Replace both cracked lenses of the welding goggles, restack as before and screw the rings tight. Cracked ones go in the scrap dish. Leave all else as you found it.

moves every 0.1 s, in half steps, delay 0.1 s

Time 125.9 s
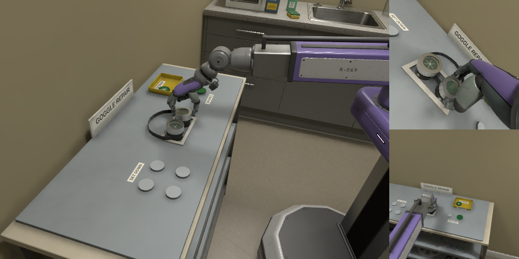C537 R500640465501600499401501516052t515513622i524580623m506581623r492528564l483531556e553587462

R502500499503620501500
R502500499502624499500t503527493i498483498m500481495
R502500499502624499500t503529492i498482498m500480495
R502500499502620499500
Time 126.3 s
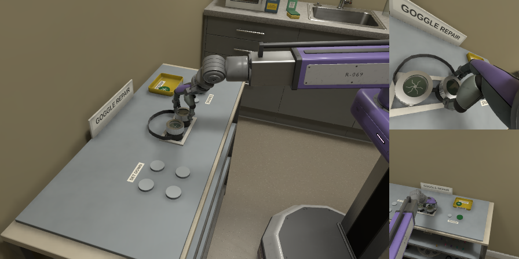C537 R500640465499600499441501581052t515514622i524581623m506581623r492528564l483531556e547587445

R502500499504614498500
R502498499503596496500
R502498499501574497500
R502498499501542497500
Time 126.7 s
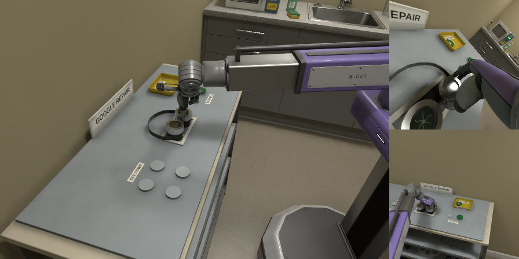C537 R500640465499600500506500600052t515514622i524580623m506581623r492528564l483531556e530587437

hold
hold
R503500501500502500500
hold
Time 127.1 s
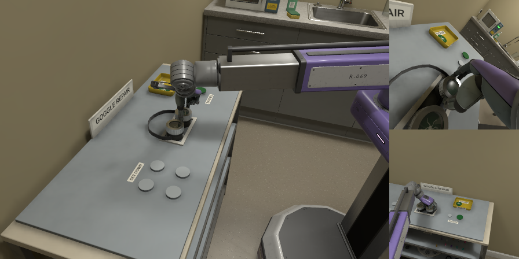C537 R500640465500600500518500598052t515514622i524580623m506581623r492528564l483531556e524587436

hold
R502498499500518500500
R502498499500540500500t503528493i498483498m500481495
R502500499500568500500
